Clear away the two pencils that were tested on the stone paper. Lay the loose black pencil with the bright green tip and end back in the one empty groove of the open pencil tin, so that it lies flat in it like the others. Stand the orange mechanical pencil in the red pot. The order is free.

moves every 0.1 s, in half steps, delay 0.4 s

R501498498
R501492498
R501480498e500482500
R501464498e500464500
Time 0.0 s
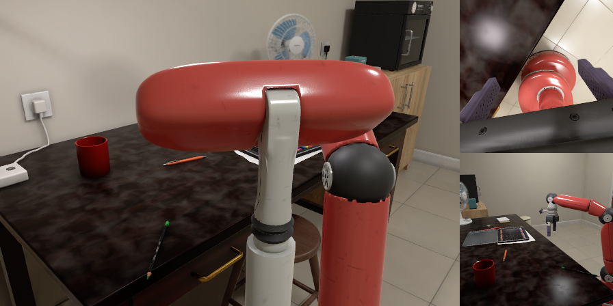C521 R547594459500600500600500503110e549558375

R501454498e500456500
R501452498e500458503
R503458500e500458500
R503474500e500464497
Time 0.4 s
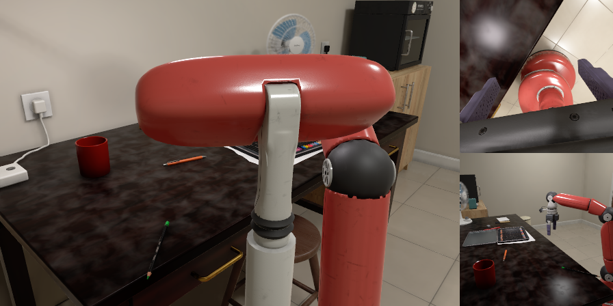C521 R547591459500600500600500503110e549556375

hold
hold
hold
hold
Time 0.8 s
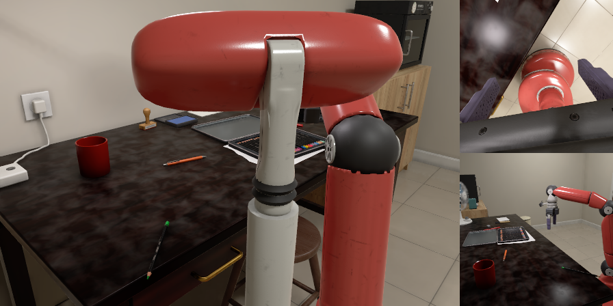C521 R547581459500600500600500503110e549547375

hold
R492498501502492501476
R480500507503482500460
R464502515506472499460
R452504521506466499460
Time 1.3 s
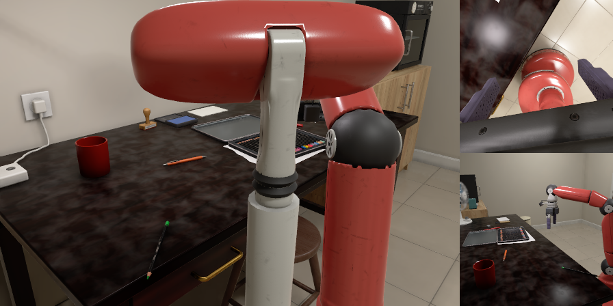C521 R547581459500600500600500503110e549545375

R445504524506462499460
R445506524507462498464
R445506524507462498500
R443504522507462498500
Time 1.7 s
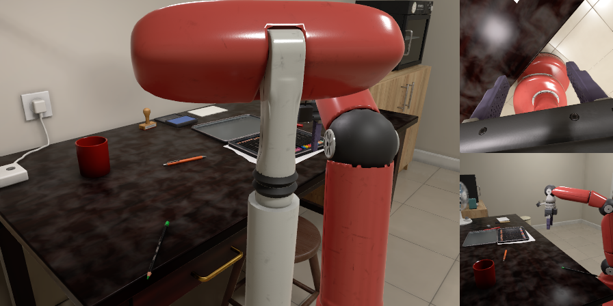C521 R540582462500600503598499519073e549545376

R445504524507462498500
R445504524505464496500
R443504522505464496500
R443506522505462496500
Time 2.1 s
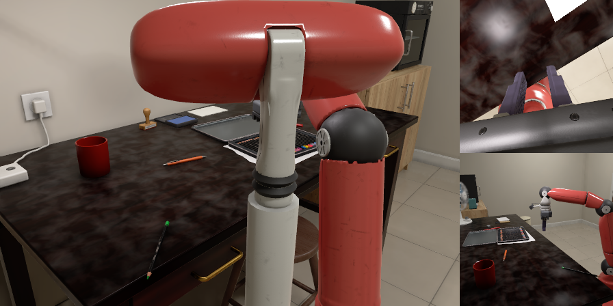C521 R527583467501600507588496547030e547546380

R445504524508462496500
R445504524506464495500
R443504522506464495500
R444506525506462495500
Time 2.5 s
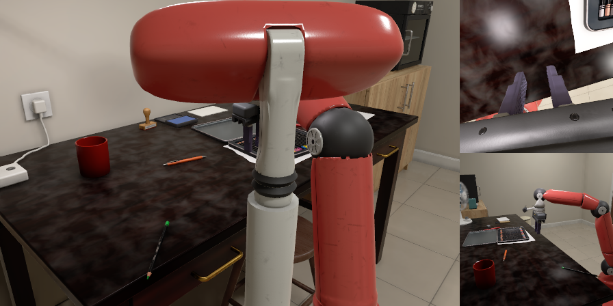C521 R515585473501599511571491569030e544547386

R445504524506462495500
R445504524505464494500
R445504524506464492500
R443506522506462492500
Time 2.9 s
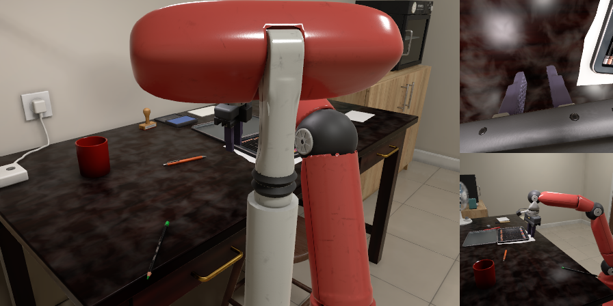C521 R502586478501599516548485586030e541549393

R444506521506464492500
R445506524506464492500
R445506524506464492500
R445508524506464492500
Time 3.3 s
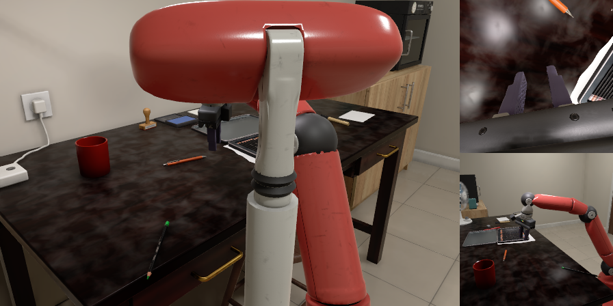C521 R489587484502598520521480596030e535553401

R445508524507464490500
R448510523507464490500
R456514519506464489500
R469516514506466489500
